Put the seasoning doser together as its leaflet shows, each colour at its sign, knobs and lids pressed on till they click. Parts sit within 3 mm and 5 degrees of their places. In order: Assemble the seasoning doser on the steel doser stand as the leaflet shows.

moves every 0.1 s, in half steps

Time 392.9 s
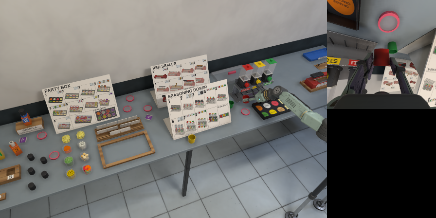C547 R645804569450568554427500432043e704746452

R518526535512534510500
R517528532517532511500e498538489
R517530532519530512500e499538487
R516532534520530513500e496546491
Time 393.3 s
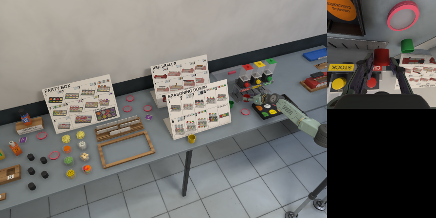C547 R648810576460557572413500451043e704754449

R514534537521526511500e492548502
R510534537519522507500e490530512
R506530532514516504500e488510523
R500522522508508503500e490504520
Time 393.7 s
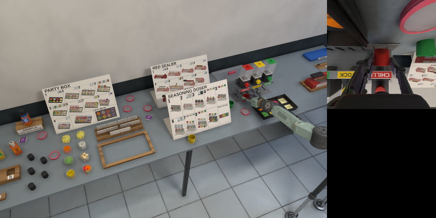C547 R650816583468546583407500464043e702761452

R501512513e493502515
Re498502503
Re500500500
Re501498498
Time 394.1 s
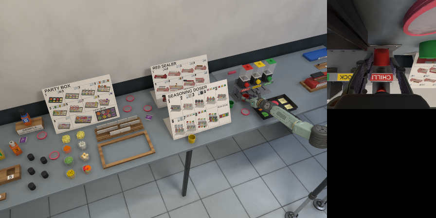C547 R650818584468545583407500464043e701761453

Re501498498
R500498500500502500500e500500500
hold
hold
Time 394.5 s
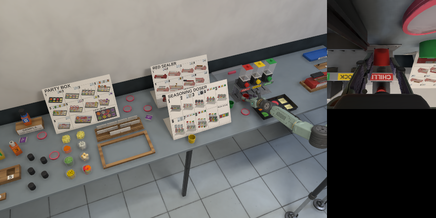C547 R650817584469545584406500465043e701761453

hold
R494504517
R489506533
R485510543
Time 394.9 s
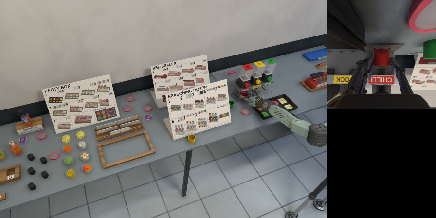C547 R648818589469545584406500465043e699762457

R484510544
R483510546
R484510544
R487510532
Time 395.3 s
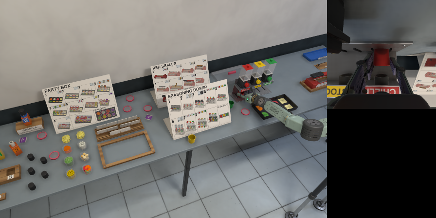C547 R645820598469545584406500465043e696763466

R492508521
hold
hold
hold
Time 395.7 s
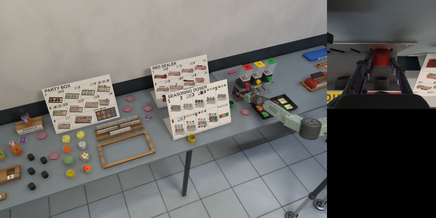C547 R644821600469545584406500465043e695764469

R500502500498500499511
hold
hold
hold
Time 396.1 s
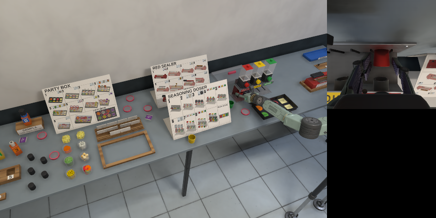C547 R644821600469546583406500465054e695763470

hold
hold
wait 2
R507496481
R514492459
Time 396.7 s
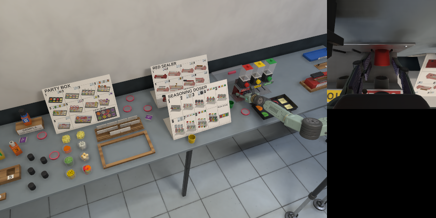C547 R645821597469546583406500465054e695763468

R519490444
R520490442500500500504
R514490448500498500500
R503484457500496500500e518500457
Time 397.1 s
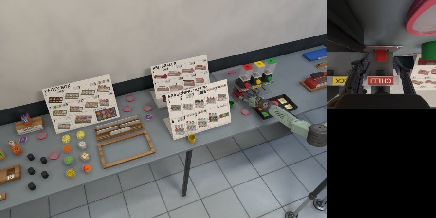C547 R649818586468546583407500464058e699762456

R479466458500486500500e516504463
R457446452498476499500e518502460
R444432446498472499500e518496464
R437430443498468499500e517490470
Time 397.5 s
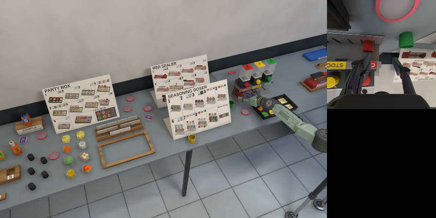C547 R640807575454547576414500448058e703762448

R431428440498466499500
R431426440498466499500
R431426440498464499500
R431426440498464499500
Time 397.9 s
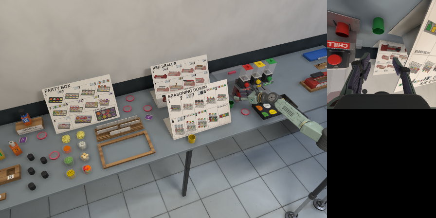C547 R625791562437548561430501428058e706756445

R433426441498466499500
R435430442498466499500
R437432446498468499500
R445440453498472499500
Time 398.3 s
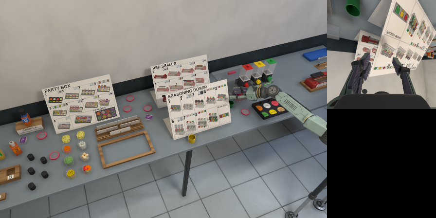C547 R612776550425550544449500414058e707747446

R460456465500478500500
R476472478500486500500
R489488491
R495496497
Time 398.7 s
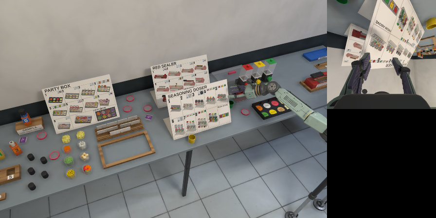C547 R608771545422550538457500410058e707744448

R500500500500498500500
R500500500
hold
hold
B499504500
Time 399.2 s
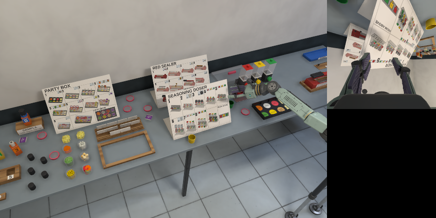C547 R607771545422550537457501410058e707744448

B497513500
B495523500
B493530500
B492534500
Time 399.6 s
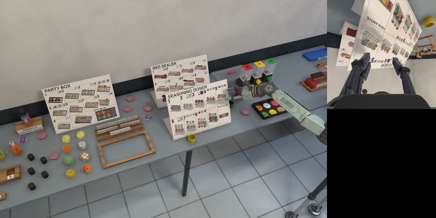C547 R600771541422550537457500409058e700744444

B491535500
B492534500
B493529500
B495521500
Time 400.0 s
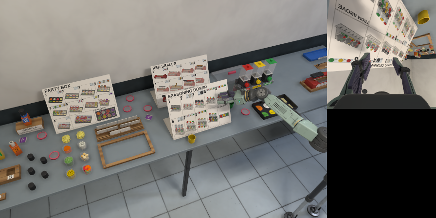C547 R588771532422550537457501410058e688744435

B497512500
hold
hold
hold
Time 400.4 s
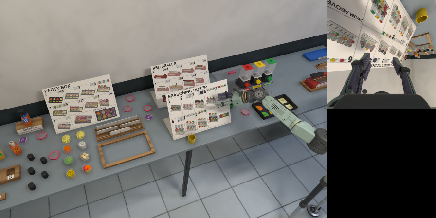C547 R586771531422550537457501410058e685744433

hold
hold
hold
hold
